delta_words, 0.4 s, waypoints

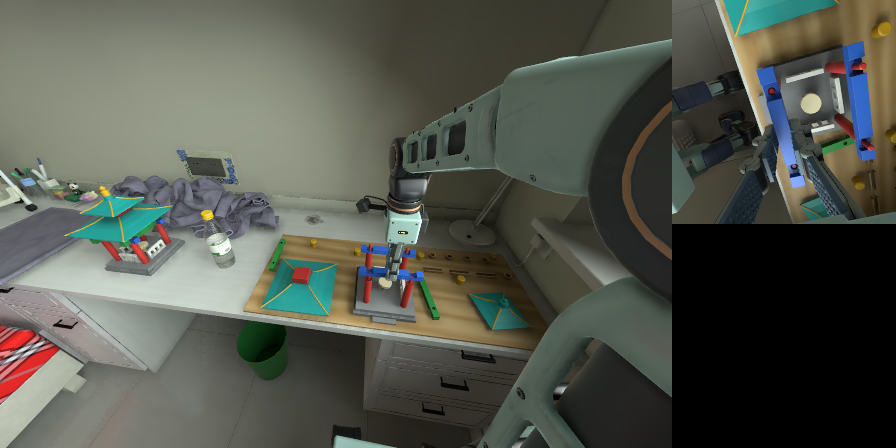R 136 417 377, 2 100 -1, 14 0 99, 17. Base. Camera 589, 0 59 80, 100 0 0

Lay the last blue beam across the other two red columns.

R right 1 down 25 cw 1 tipleft 1 close 17 B500500500
